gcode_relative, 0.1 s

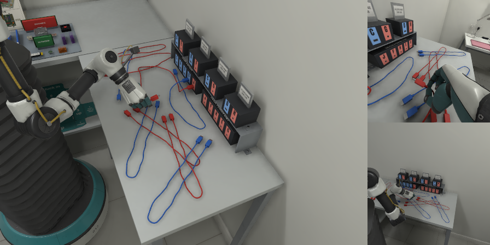R 312 -462 61, 39 -25 -89, -50 -86 3, 0, tips 17 39 106, 19 52 107, 6 45 63, -10 43 56, -22 42 51. Base. Camera -321 -912 825, 60 28 -75, 48 -88 6

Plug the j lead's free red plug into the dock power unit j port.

G91 G1 X-0.8 Y-14.9 Z-3.5 A0.3 B0.2 C-0.4 S0.0
M100 (thumb) 0.0 -3.0 1.0
M100 (index) -1.0 2.0 1.0
